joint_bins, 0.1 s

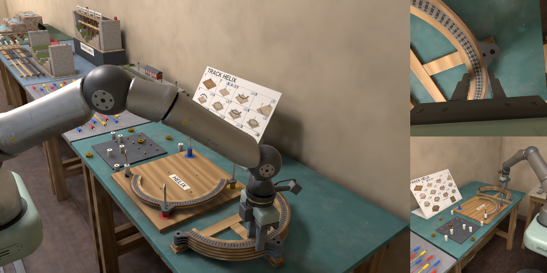R joints 42 56 7 67 -7 58 -19, 555 -412 65, 0 -1 -100, -27 -96 1, 34. Torso joints 513. Base. Camera 37 -886 691, 53 72 -45, 81 -59 3

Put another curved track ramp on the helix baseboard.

128 125 128 128 128 131 128 0 128 128 128 128
